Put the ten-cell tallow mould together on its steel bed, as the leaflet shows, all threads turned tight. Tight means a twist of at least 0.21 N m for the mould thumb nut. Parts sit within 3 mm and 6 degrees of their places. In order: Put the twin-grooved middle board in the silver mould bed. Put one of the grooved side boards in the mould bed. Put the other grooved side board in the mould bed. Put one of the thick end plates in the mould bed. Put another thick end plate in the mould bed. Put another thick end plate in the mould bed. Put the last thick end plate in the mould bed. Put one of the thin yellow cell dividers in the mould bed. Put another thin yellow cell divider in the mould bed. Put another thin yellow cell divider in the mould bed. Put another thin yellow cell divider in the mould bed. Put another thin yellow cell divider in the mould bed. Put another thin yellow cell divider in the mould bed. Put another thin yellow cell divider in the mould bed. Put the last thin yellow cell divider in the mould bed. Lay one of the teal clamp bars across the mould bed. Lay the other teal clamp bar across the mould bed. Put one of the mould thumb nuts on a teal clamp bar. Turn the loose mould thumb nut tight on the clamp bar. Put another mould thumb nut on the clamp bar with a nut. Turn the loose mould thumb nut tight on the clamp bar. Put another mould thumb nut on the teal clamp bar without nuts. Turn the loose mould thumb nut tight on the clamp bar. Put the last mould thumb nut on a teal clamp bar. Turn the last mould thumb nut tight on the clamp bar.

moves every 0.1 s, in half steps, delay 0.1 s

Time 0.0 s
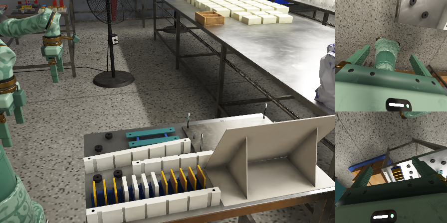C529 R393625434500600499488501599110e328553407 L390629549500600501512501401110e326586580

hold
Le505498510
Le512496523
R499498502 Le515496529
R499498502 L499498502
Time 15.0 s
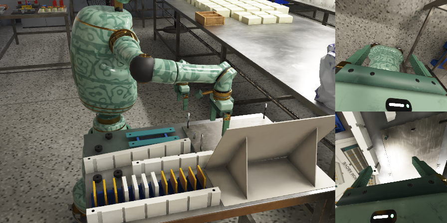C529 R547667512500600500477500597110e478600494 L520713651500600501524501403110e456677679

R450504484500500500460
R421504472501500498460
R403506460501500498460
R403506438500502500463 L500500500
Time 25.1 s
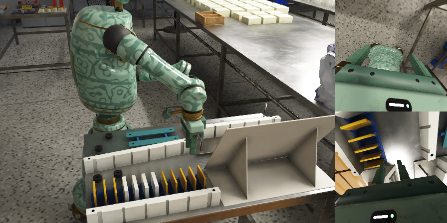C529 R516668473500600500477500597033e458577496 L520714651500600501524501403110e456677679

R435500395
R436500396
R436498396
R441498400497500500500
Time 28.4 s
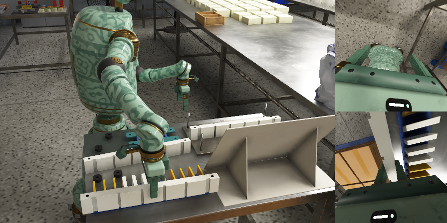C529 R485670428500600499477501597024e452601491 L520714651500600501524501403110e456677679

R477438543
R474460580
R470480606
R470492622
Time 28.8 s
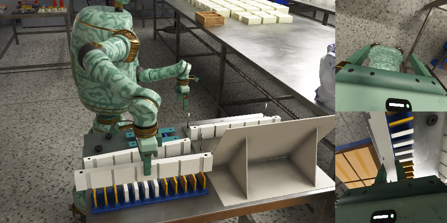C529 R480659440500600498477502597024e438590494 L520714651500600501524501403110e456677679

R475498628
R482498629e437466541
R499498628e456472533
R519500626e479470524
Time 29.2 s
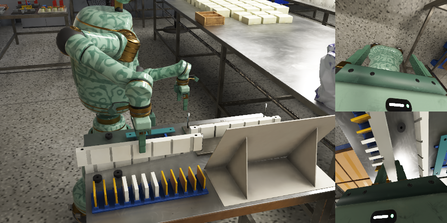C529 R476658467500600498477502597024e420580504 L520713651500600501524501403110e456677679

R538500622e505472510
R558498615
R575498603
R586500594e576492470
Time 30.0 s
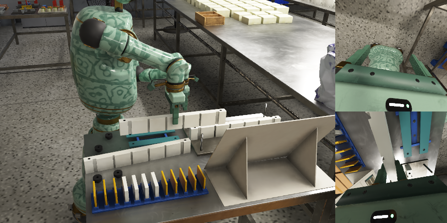C529 R507659511499600498477502597024e440573499 L520714651500600501524501403110e456677679

R596498584
R596498584
R595498583
R592498581
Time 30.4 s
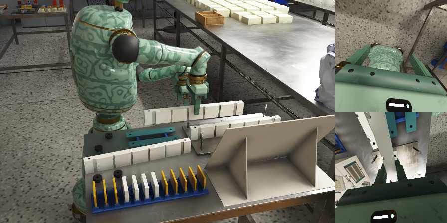C529 R528659529499600498477502597024e465584494 L520714651500600501524501403110e456677679

R587500577504500498500e608680524
R586500575e611654552
R590496579
R592494583
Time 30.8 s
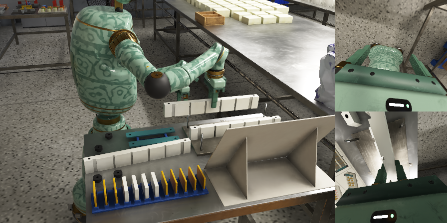C529 R547659545499600500478500597024e489617500 L520714651500600501523501403110e456677679

R583494578
R571496565
R549506544
R523518522e517524530
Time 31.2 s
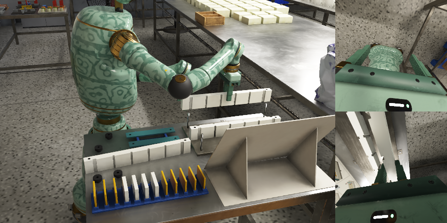C529 R564660560499600500478500597024e509626517 L520714651500600501524501403110e456678679

R504518508
R497506503498500499500
hold
hold
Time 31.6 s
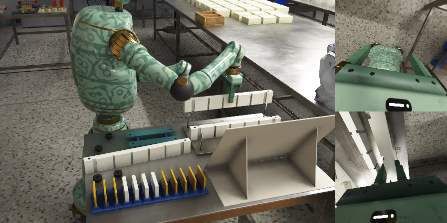C529 R566663562500600499478501597024e511630520 L520714651500600501524501403110e456677679

hold
R500496500
R502500501
R502504501
R500508500
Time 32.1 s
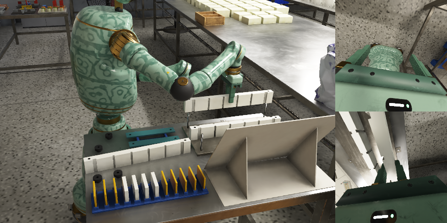C529 R566663562500600499477501597024e512630521 L520714651500600501524501403110e456677679

R500508500
R500508500
R500508500
hold
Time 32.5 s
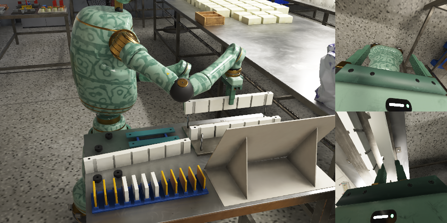C529 R567666562500600499477501597024e511632521 L520713651500600501524501403110e456677679

hold
hold
R500514500
R500532500
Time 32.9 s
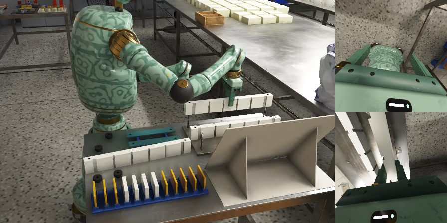C529 R567667562500600499477501597024e511632521 L520714651500600501524501403110e456677679

R500544500
R499546502e487536510
R500544500
R500542500
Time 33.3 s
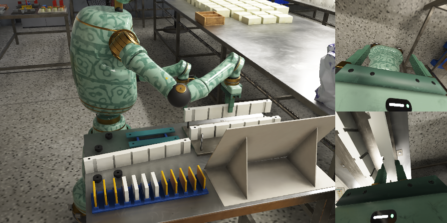C529 R567676562500600499477501597024e509639523 L520714651500600501524501403110e456677679

R500530500
R500520500
R500508500
R499502502500500500510
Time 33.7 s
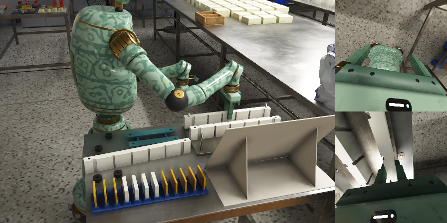C529 R567684562500600499477501597024e507643524 L520714651500600501524501403110e456677679

R499500502502500501509
hold
hold
R498494499
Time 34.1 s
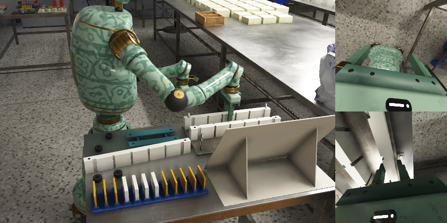C529 R567685562500600500477500597033e507644524 L520714651500600501524501403110e456677679

R498476499
R500456500
R499442502
R498436499
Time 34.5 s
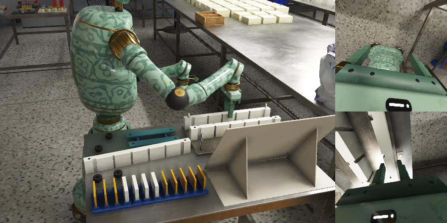C529 R567680562500600500477500597033e508641523 L520714651500600501524501403110e456677679

R498446499
R500464500e508484499
R499482502
hold
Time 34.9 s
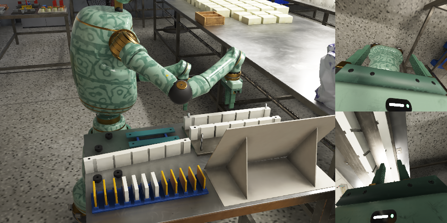C529 R567669562500600500477500597033e510634521 L520714651500600501524501403110e456677679

hold
hold
R500500500 L500496500
R500502500e497500503 L500492500e498492499
Re495496506 L500484500e499484502
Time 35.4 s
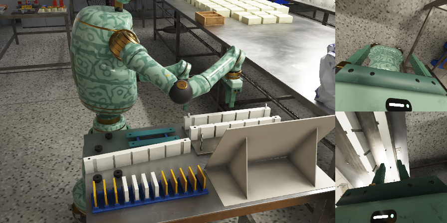C529 R567668562500600500477500597033e510634522 L520713651500600501524501403110e457677679

Re491494508 L497478500e499476502
Re489492509 L497474500e497470503
Re488490511 L500468500e497464503
Re487488512 L500464500e500460503
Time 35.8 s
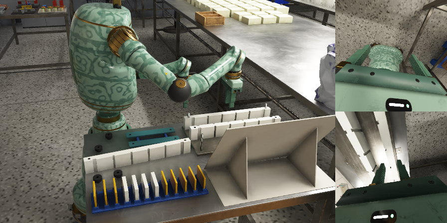C529 R567668562500600500477500597033e509632523 L520709651500600501524501403110e456672679

Re486486514 L500462500e497458503
Re486486514 L499460502e497456503
Re486484514 L499460502e499456502
Re486482514 L498460499e499456502
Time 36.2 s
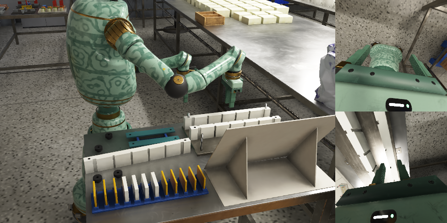C529 R567668562500600500477500597033e506629526 L520700651500600501524501403110e456663679

Re486482514 L498462499e499456502
Re488482514 L500468500e499462502
R499498502e491484511 L500472500e499468502
Re492486506 L499476502e499474502
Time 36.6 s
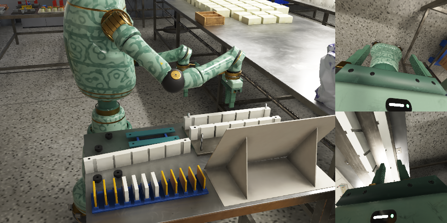C529 R567668562500600500477500597033e503625529 L520692651500600501524501403110e456653680

R500496500 L499482502e499482502
L498490499e500490500
hold
hold
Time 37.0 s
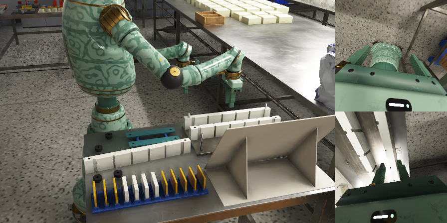C529 R567668562500600500477500597033e502623531 L520689651499600501524501403110e456649680

hold
B501500500
B504500500
B508500500
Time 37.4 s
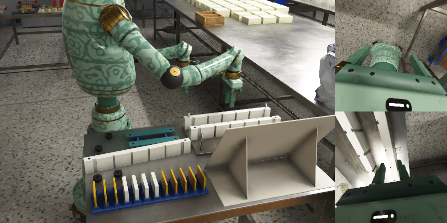C529 R567668562500600500477500597033e502623531 L520688651500600501524501403110e456649680

B512501500
B515501500
B518501500
B520502500
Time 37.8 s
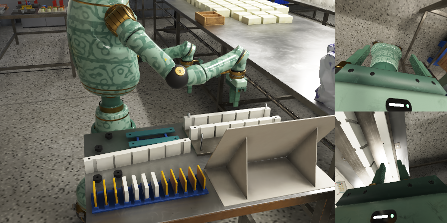C529 R572668564500600500477500597033e507623532 L526688653500600501524501403110e461649681

B523502500
B525501500
B526501500
L500500500 B527502500
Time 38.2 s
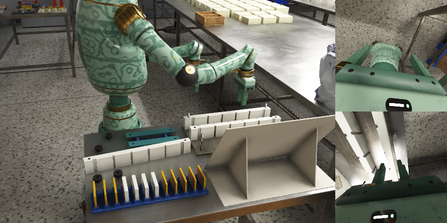C529 R582668567500600500477500597033e517623535 L536688656500600501524501403110e470649684

B528502500
B527502500
B526502500
B525501500
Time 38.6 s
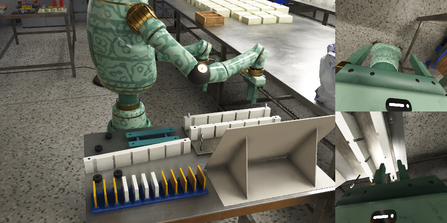C529 R594668571500600500477500597033e528623539 L548689660499600501524501403110e482649688

B524501500
B522502500
B519501500
B515501500
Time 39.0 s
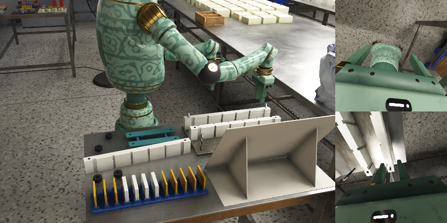C529 R604668573500600500477500597033e538623542 L558689663499600501524501403110e492649691

B512501500
B509501500
B506500500
hold
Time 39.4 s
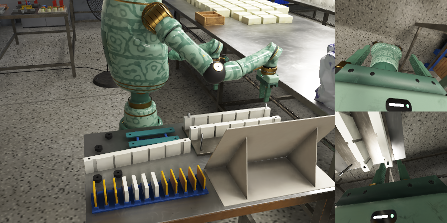C529 R609668575500600500477500597033e544623544 L562689664499600501524501403110e497649693

hold
hold
hold
hold
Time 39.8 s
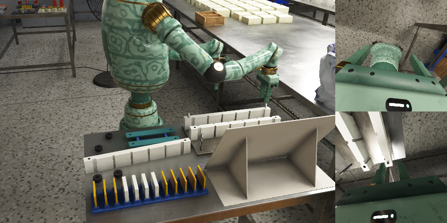C529 R609668575500600500477500597033e545623544 L562688664500600501524501403110e498649693

hold
hold
R476498488
R452500473
R426500458
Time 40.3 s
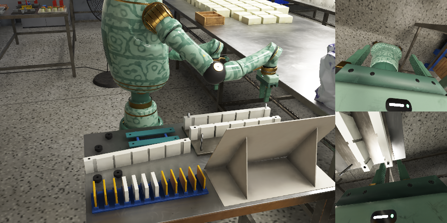C529 R607668574500600500477500597033e543623541 L563689664499600501524501403110e498649693

R405500445500498500500
R394502439e413470408
R390502438e409454412
R393500438500498503500e412430418
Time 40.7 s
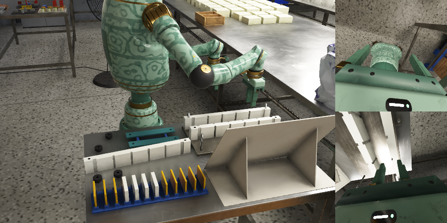C529 R588668563501600499477501597033e527619523 L562689664499600501524501403110e498649693

R399500440e427380419
R414500450500498503500e467330437
R435498466e516302475
R445498475502496501500e536318507
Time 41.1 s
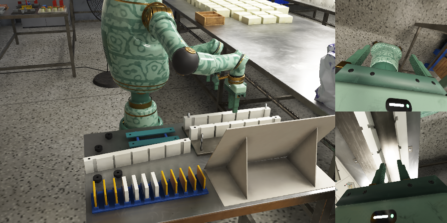C529 R566669550501600499475501597033e513593506 L562688664500600501524501403110e498649693

R445498469e517368517
R425498455e500392521
R403498441500498500500e483398523
R393498438
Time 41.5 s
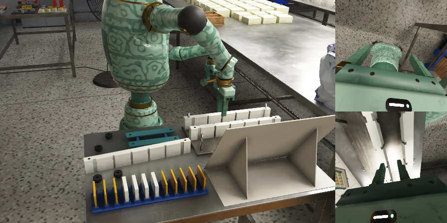C529 R553669543500600500474500596033e517561509 L562689664499600501524501403110e498649693

R390500441500498503500
R389500439500498503500
R390500438499496502500
R390500438
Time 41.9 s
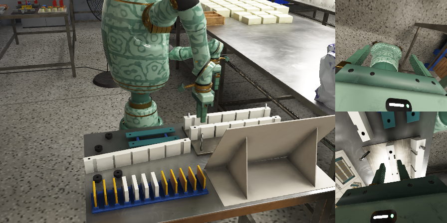C529 R529669529500600500472500596033e510546512 L562689664499600501524501403110e498649693

R390500438499498502500
R390502438
R389502439499498502500
R390500438499498502500
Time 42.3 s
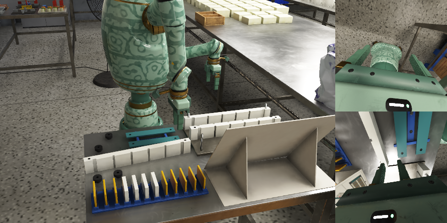C529 R506669515501600500470501595033e497542512 L562689664499600501524501403110e498649693

R392500439500498503500
R403500447
R418502454499498502500
R436514464
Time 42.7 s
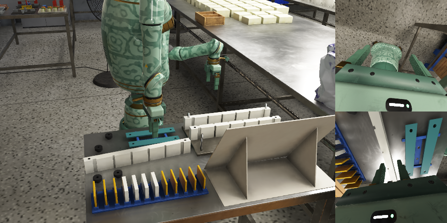C529 R483669502500600500468500595033e484543512 L562688664500600501524501403110e498649693

R451528474
R472536484
R490534494
R498520499
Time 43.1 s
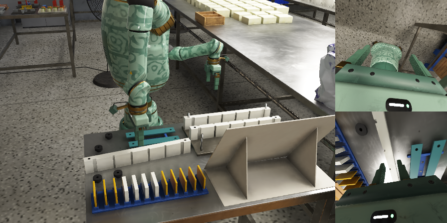C529 R472675496500600500468500595033e477549509 L562688664500600501524501403110e498649693

hold
hold
hold
hold
R501512498
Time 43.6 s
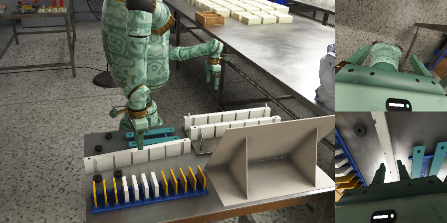C529 R471678496500600499468501595033e477552508 L562688664500600501524501403110e498649693

R501526498
R503534500
R501536498
R500530500
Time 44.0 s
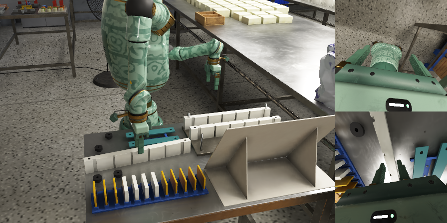C529 R472683496500600499468501595033e476556507 L562688664500600501524501403110e498649693

R500520500
R500510500499500502500
R499502502499500502467
hold
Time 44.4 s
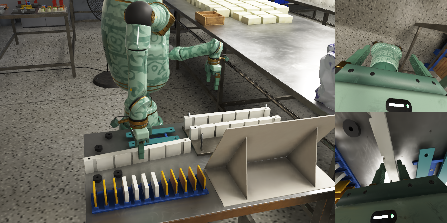C529 R472688495499600499468501595033e476561506 L562688664500600501524501403110e498649693

hold
hold
R498496499
R498474499
R500448500
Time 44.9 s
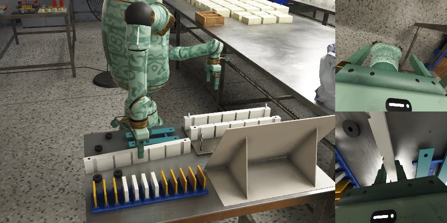C529 R472688496499600499468501595024e475561506 L562689664500600501524501403110e498649693

R499428502
R500414503
R502408504
R509416511501498498500
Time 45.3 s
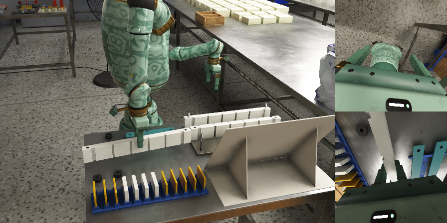C529 R472673496499600499467501595024e479547510 L562688664500600501524501403110e498649693

R531440529501480498500
R554464548500460500500
R569484564500446500500
R578494572501436498500
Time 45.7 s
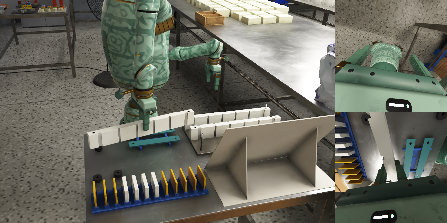C529 R479660502499600499452501588024e485534517 L562688664500600501524501403110e498649693

R578496572503432497500
R574496568504432498500
R570498560503432500500
R569498551501432498500
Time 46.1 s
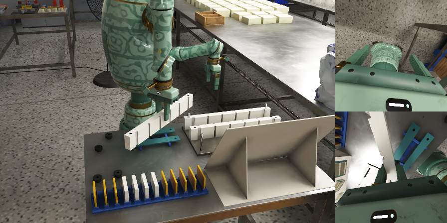C529 R496659517500600499415500552024e494532519 L562688664500600501524501403110e498649693

R569498543503430497500
R570496536501430498500
R570496528501432498500
R570496523501432498500
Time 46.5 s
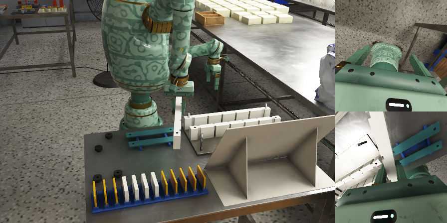C529 R511659527500600500400500499024e511532522 L562688664500600501524501403110e498649693

R571496516501432498500
R572496508498432499500
R575496501498432499500
R578496495500432497500
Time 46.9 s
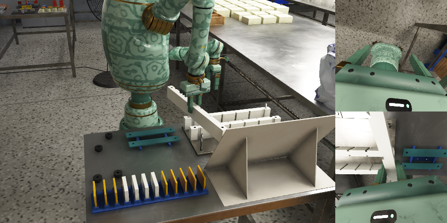C529 R527659531500600500415500447024e526532530 L562688664500600501524501403110e498649693

R581494488500432497500
R584494482500432497500
R590496477498432499500
R594496472497432497500
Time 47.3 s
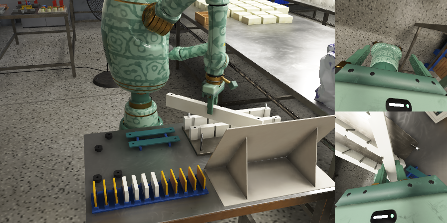C529 R545659529499600501455501411024e535533536 L562688664500600501524501403110e498649693

R600494469498434496500e520522498
R602496469501438496500e519530490
R589498473500450497500e516532487
R568502479498464496500e512530489
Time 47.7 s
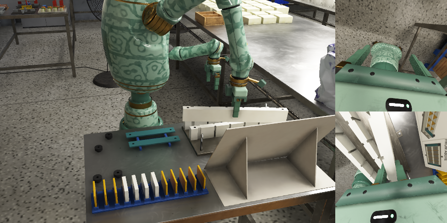C529 R567659523499600501507501400024e540539537 L562688664500600501524501403110e498649693

R539510488498482496500
R514518496500496497500
R503512500
hold
